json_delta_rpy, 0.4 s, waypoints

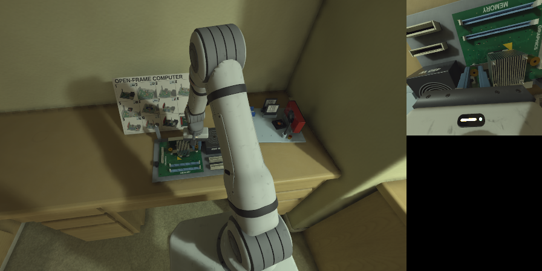R 522 71 55, -1 0 -100, 18 98 0, 19. Camera -1 136 778, 63 -12 -77, -19 -98 0

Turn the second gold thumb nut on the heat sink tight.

{"arm": {"position": {"x": 0.2, "y": 0.0, "z": 0.7}, "rotation": {"roll": 0.0, "pitch": 0.0, "yaw": -29.3}, "grip": 0.13}}
